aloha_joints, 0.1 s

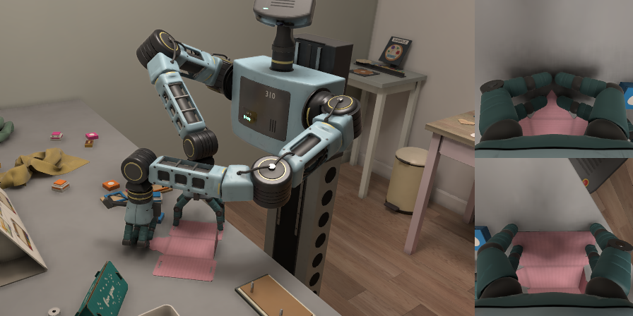R joints 117 -1 -126 103 -65 53 133, 359 35 14, -2 -1 -100, -68 73 0, 101, tips 19 -59 131, 19 59 131, -19 59 131, -19 -59 131. L joints 69 9 -76 69 -114 91 -81, 523 11 -8, 2 -1 -100, -74 -68 0, 3, tips 19 9 109, 19 -10 109, -19 -17 108, -19 11 109. Torso joints 617. Base. Camera 1001 858 685, -62 -66 -42, -75 66 5
[1.205, 0.161, -1.320, 1.200, -1.983, 1.588, -1.412, 0.02, 0.019, 0.009, 0.109, 0.019, -0.010, 0.109, -0.019, -0.017, 0.108, -0.019, 0.011, 0.109, 2.039, -0.024, -2.197, 1.792, -1.129, 0.918, 2.326, 0.91, 0.019, -0.059, 0.131, 0.019, 0.059, 0.131, -0.019, 0.059, 0.131, -0.019, -0.059, 0.131, 0.617, 0.000, 0.000, 0.000]

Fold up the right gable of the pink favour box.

[1.203, 0.161, -1.320, 1.194, -1.983, 1.583, -1.417, 0.00, 0.019, 0.004, 0.109, 0.019, -0.004, 0.109, -0.019, -0.018, 0.109, -0.019, 0.006, 0.109, 2.018, -0.031, -2.203, 1.772, -1.121, 0.927, 2.310, 0.91, 0.019, -0.059, 0.131, 0.019, 0.059, 0.131, -0.019, 0.055, 0.132, -0.019, -0.053, 0.133, 0.616, 0.000, 0.000, 0.000]
